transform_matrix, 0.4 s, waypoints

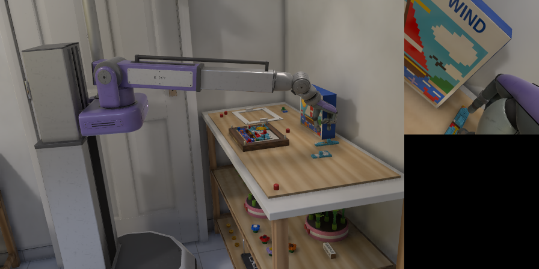R 874 -93 77, -1 0 -100, 98 19 0, 11, tips 15 27 122, 15 69 123, 6 36 86, -9 32 78, -18 32 70. Base. Camera 384 -1516 582, 0 95 -33, 100 -3 -8
matrix: -0.192 0.981 -0.006 0.874 0.981 0.192 0.004 -0.093 0.005 -0.005 -1.000 0.077; gripper: 0.011; thumb: 0.015 0.027 0.122; index: 0.015 0.069 0.123; middle: 0.006 0.036 0.086; ring: -0.009 0.032 0.078; little: -0.018 0.032 0.070
base: 0.000 0.000 0.000

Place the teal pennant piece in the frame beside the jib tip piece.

matrix: -0.094 0.996 0.002 0.889 0.996 0.094 -0.002 -0.097 -0.003 0.002 -1.000 0.059; gripper: 0.012; thumb: 0.015 0.026 0.122; index: 0.015 0.070 0.123; middle: 0.006 0.036 0.087; ring: -0.008 0.031 0.077; little: -0.018 0.032 0.071
